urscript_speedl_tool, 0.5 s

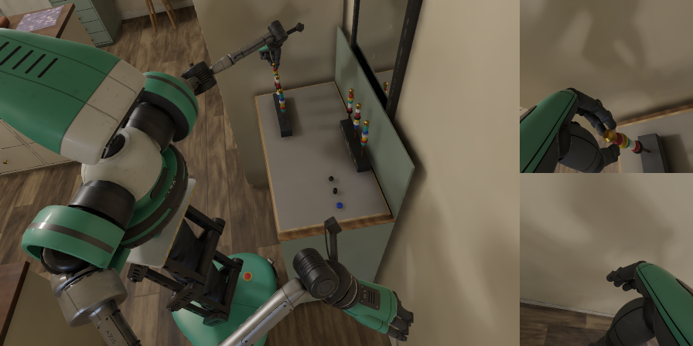R 118 707 182, 0 100 0, 97 0 -23, 96, tips 15 -12 123, 21 106 124, 4 106 125, -13 107 122, -28 104 102. L -56 826 1224, 1 100 -1, 43 -1 -90, 18, tips 15 -31 124, 24 -64 126, 6 -63 125, -10 -41 61, -22 -40 54. Base. Camera 1865, -11 78 61, 99 14 0

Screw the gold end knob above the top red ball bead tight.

speedl(in_tool([0.000, 0.000, 0.000, 0.00, 0.00, 0.00]), a=5) # right
rq_move(0) # right
set_thumb([0.000, 0.000, 0.000]) # right
set_index([0.000, 0.000, 0.000]) # right
set_middle([0.000, 0.000, 0.000]) # right
set_ring([0.000, 0.000, 0.000]) # right
set_little([0.000, 0.000, 0.000]) # right
speedl(in_tool([0.000, 0.000, -0.002, 0.02, 0.00, -0.90]), a=5) # left
rq_move(207) # left
set_thumb([0.000, 0.000, 0.000]) # left
set_index([0.000, 0.000, 0.000]) # left
set_middle([0.000, 0.000, 0.000]) # left
set_ring([0.001, 0.001, 0.005]) # left
set_little([0.000, 0.001, 0.005]) # left
set_base([0.000, 0.000, -0.002])
